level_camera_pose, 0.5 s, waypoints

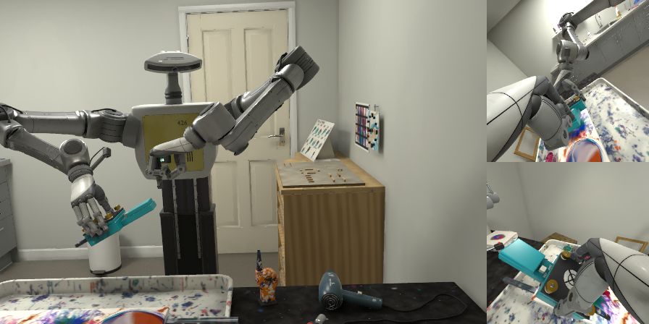R -375 347 1061, 50 86 -1, -2 0 -100, 86, tips 10 1 134, 25 104 137, 7 102 136, -11 103 132. L -232 255 1083, -27 96 1, 96 27 -1, 0, tips 23 -48 86, 19 -52 135, 7 -47 80, -11 -43 71. Base. Camera 1437, -1 18 98, 100 4 0
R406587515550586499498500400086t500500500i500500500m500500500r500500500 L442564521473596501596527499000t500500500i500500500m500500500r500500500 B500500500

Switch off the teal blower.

R406587515551586499499500400071t498557490i499478502m499480498r500490501 L419564521490599500599510499000r500500501
